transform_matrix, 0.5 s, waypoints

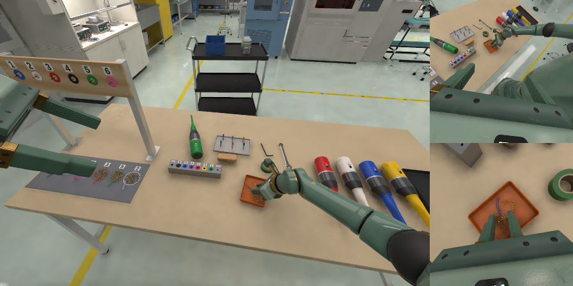R 544 -96 832, 33 43 -84, 79 -61 0, 26. L 283 232 1300, 34 -64 -69, -84 -54 8, 110. Base. Camera 115 13 1488, 71 11 -69, 15 -99 0
right matrix: 0.514 0.793 0.326 0.544 0.666 -0.609 0.431 -0.096 0.540 -0.004 -0.841 0.832; gripper: 0.026
left matrix: 0.427 -0.839 0.337 0.283 -0.554 -0.537 -0.636 0.232 0.715 0.084 -0.694 1.300; gripper: 0.110
base: 0.000 0.000 0.000

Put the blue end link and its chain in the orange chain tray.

right matrix: 0.513 0.794 0.327 0.533 0.667 -0.608 0.431 -0.112 0.541 -0.003 -0.841 0.900; gripper: 0.052
